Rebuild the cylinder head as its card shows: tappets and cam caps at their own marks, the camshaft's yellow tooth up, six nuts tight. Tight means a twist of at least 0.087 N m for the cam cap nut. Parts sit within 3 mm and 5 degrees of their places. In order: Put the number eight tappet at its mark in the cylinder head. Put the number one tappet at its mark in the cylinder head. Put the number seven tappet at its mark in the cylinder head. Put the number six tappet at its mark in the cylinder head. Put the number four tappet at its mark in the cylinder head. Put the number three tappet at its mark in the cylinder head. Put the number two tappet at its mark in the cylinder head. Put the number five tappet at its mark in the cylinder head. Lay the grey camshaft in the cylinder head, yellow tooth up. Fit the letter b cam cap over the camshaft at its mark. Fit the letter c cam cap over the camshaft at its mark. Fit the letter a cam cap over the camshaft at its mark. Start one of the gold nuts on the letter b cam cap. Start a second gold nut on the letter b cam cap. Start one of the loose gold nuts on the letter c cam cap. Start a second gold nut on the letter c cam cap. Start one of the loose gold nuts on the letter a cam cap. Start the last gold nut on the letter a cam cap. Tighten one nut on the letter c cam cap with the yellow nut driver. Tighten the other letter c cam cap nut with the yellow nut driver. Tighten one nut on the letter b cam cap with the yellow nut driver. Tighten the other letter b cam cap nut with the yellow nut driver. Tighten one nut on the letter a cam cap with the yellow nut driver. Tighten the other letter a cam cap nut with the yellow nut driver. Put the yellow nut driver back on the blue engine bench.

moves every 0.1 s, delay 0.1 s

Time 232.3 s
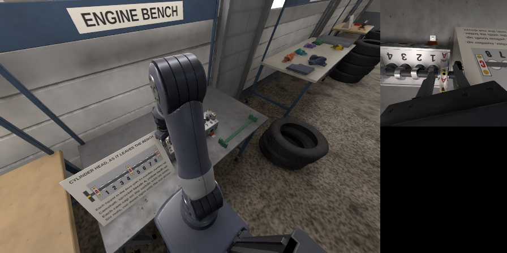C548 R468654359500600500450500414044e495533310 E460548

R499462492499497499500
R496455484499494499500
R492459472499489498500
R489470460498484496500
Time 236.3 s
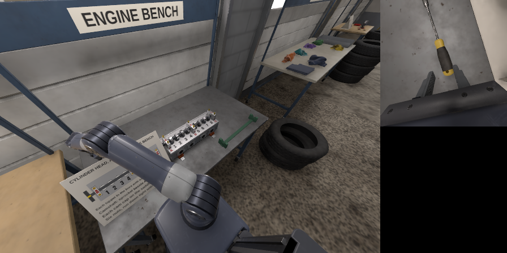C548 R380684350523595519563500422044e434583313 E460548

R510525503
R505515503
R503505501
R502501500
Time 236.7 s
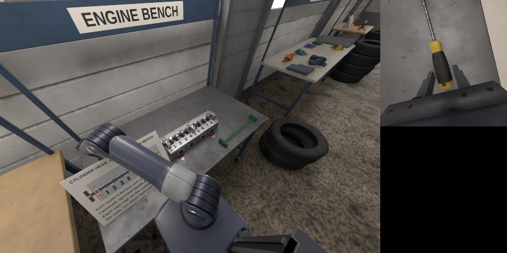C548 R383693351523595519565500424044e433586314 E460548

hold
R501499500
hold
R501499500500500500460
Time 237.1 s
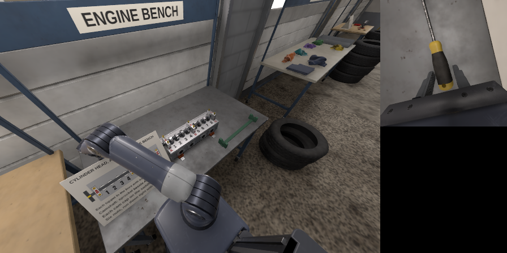C548 R384693351523595519565500424044e433586314 E460548

R501499500500500500460
R501499500500500500460
hold
R501496500499500502500
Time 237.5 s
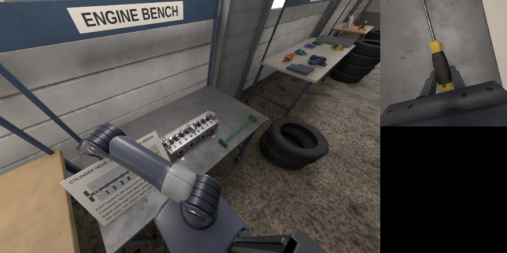C548 R383693351523595519565500424033e433587314 E460548

R501482500495500507500
R501467499490500512500
R500455499485500517500
R499450498482500520500
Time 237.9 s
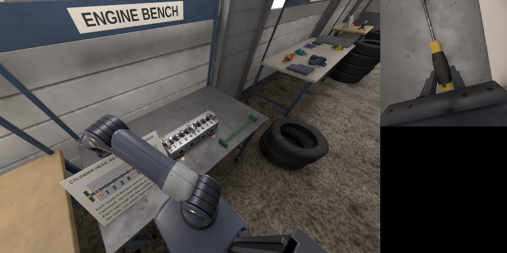C548 R383684351510599509565500424032e438578316 E460548

R499451498482500522500
R499455498482500522500
R500460499481500521500
R499462499481500522500
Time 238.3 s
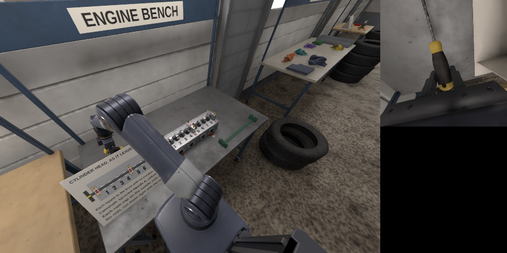C548 R382662350475594478565500424032e455560322 E460548

R499467498481500522500
R500471498481500522500
R500476499481500522500
R500480499481499523500
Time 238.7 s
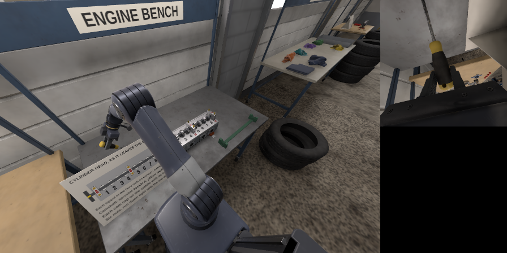C548 R381650350447572455565500424032e462558329 E460548

R499486498481499523500
R500491498482500522500
R501495499485500518500
R501497500488500514500
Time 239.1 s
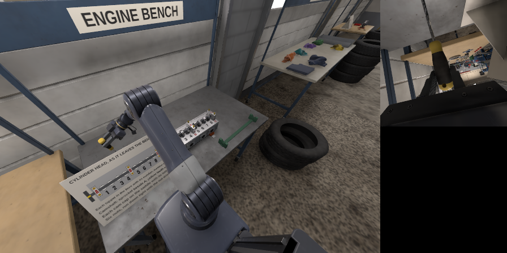C548 R381646349430538440565500424032e463566337 E460548

R501498499493500508500
R501499499
hold
R501499499500500500500
hold
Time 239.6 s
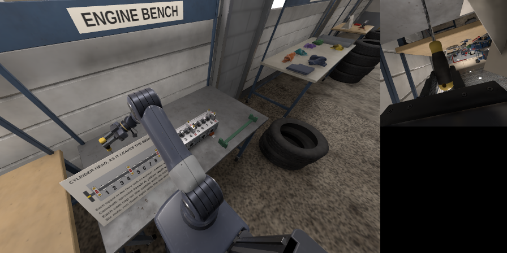C548 R381646349427529438565500424032e463569339 E460548

R501499500
R501499500500500500507
hold
R501500499
R501503500504500496500
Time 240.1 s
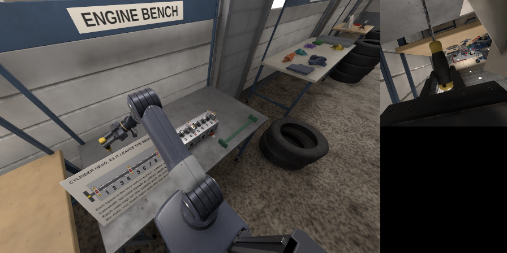C548 R381646349427529438565500424033e463569339 E460548

R501506500508500491500
R502507500512500486507
R502508500515500482500
R502507500516500481500
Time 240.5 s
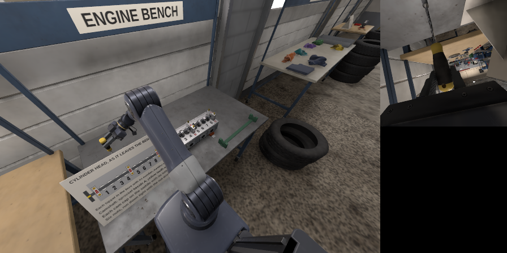C548 R381647349435551444565499424033e463563335 E460548

R502506500516500481500
R502505500516500481500
R503504500516500481500
R503504501516500482500
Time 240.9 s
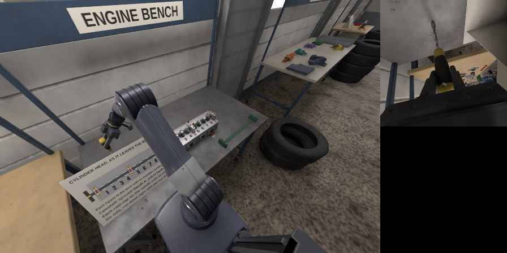C548 R381649350453578459565499424032e462557326 E460548

R502503501516500482500
R503502501515500481507
R503502501515500481500
R503502501516500482500
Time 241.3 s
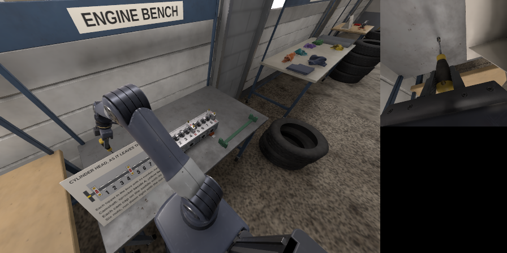C548 R382650350476595479565499424032e458555319 E460548

R503501501516500482500
R502501501513500485500
R502501501510500489500
R502501501506500494500
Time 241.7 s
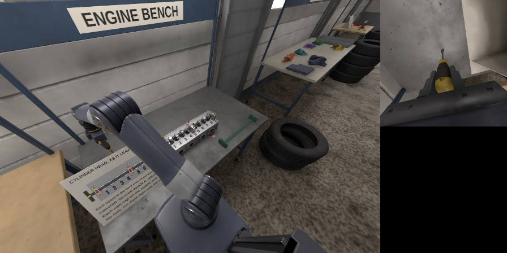C548 R383650351498600497565499424031e452558314 E460548

R502501501503500497500
hold
R501501500
hold
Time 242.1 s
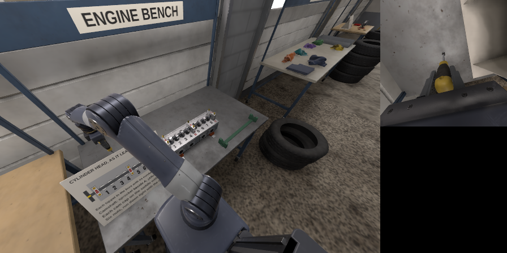C548 R383650351500600500565499424032e451558314 E460548

hold
R502485500500499501490
R505468501500498501500
R512454504500495501500
R520454507499492500500
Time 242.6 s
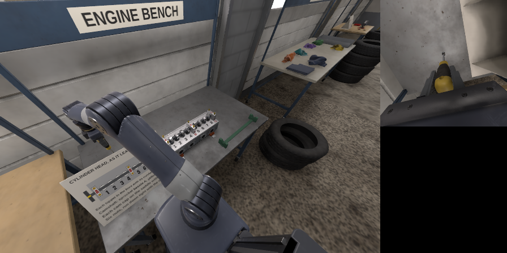C548 R384642351500600500566500425031e455553312 E460548

R529457510499487499500
R538465513499484499500
R544474516499481499500
R549481518499479499500
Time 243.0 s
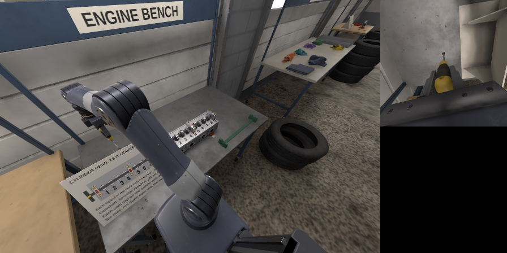C548 R397625356501600499580499440031e467545312 E460548

R550487518499478499500
R551489518499478499500
R551489518499478498500
R551489518500478498500
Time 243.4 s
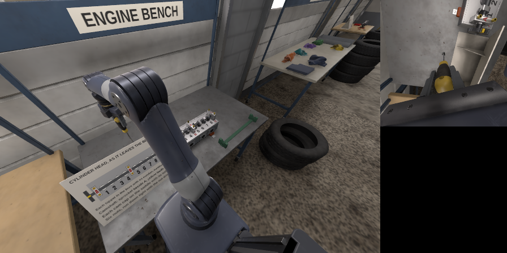C548 R415620364502600498594497465031e476539311 E460548

R550489519500478499500
R550489519500478499500
R551489519500478498500
R551489518500478498500
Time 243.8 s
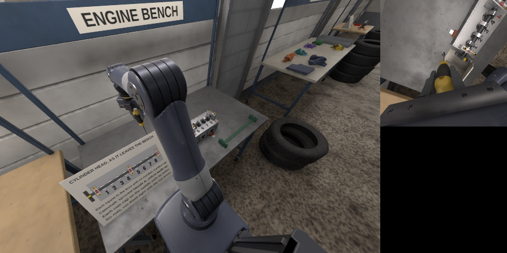C548 R439615373505600499600495502031e489534310 E460548

R551490519500477498500
R551489519500477498500
R550489519500478498500
R550489519501478498500
